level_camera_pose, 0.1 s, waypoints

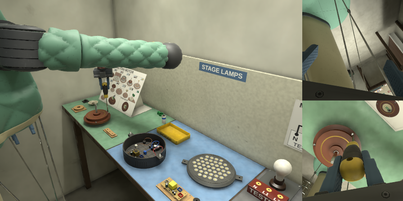R -299 467 1266, 0 100 2, 100 0 9, 31. L -746 687 1053, 48 74 -47, 86 -50 9, 110. Base. Camera 679, -1 41 91, 100 2 0
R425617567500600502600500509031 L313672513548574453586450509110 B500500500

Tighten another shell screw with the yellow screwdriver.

R425618567501600502595500469022
